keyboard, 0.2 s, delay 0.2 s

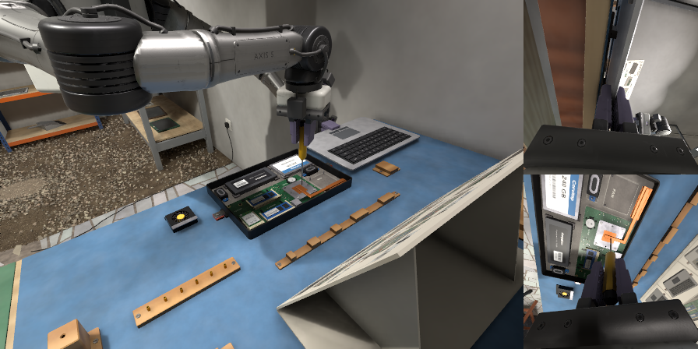R 71 255 540, 0 100 0, 89 0 -46, 16. L 219 394 877, 55 0 -83, 0 -100 0, 5. Base. Camera 406, -4 54 84, 100 7 0

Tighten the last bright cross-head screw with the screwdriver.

R> a9 f1 w1 q24 x16 L> x5
